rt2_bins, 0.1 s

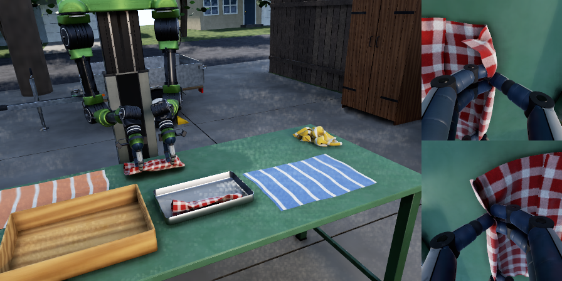R 541 -77 52, 12 0 -99, -99 3 -12, 0, tips 0 -5 142, 12 7 145, -12 7 145. L 549 61 54, 12 0 -99, 99 0 12, 0, tips 0 6 142, 12 -6 145, -12 -6 145. Base. Camera 1791 -231 673, -86 33 -39, 38 92 -5

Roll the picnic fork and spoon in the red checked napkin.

0 124 129 134 128 117 130 255 128 128 128 128 128 128 128 128 128 124 128 134 127 118 128 255 128 128 128 128 128 128 128 128 128 128 128 128
